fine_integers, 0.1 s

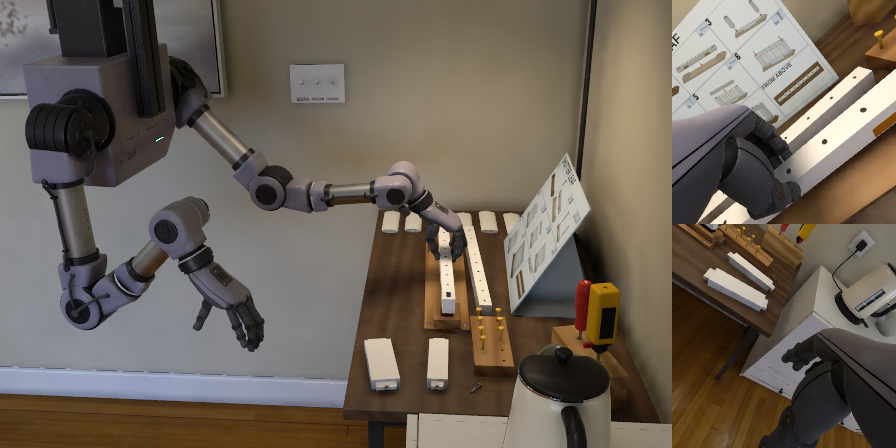R 368 -287 157, -13 -5 -99, 99 0 -13, 96, tips 15 -12 123, 26 105 124, 5 106 125, -16 106 122, -40 102 103. L 691 303 75, 1 5 -100, -99 -11 -2, 22, tips 15 -29 124, 22 -66 125, 5 -65 125, -12 -65 121, -31 -60 109. Base. Camera 907 -1397 853, -26 89 -37, 96 27 -3
36849,-28724,15653,-21795,-21781,1957,9600,1500,-1205,12306,2592,10543,12444,500,10633,12532,-1610,10619,12174,-3972,10202,10318,69076,30338,7536,-23063,20724,349,2150,1465,-2913,12377,2214,-6579,12548,500,-6548,12502,-1236,-6484,12148,-3070,-5956,10885,0,0,0

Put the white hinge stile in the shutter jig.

36872,-28711,15659,-21795,-21782,1953,9600,1499,-1201,12307,2591,10539,12445,500,10631,12533,-1610,10615,12175,-3972,10200,10320,69155,30467,7636,-22930,20787,452,662,2110,-7230,10029,2013,-3911,11472,500,-5272,11983,-1237,-5895,11976,-3089,-5946,10886,8,0,0
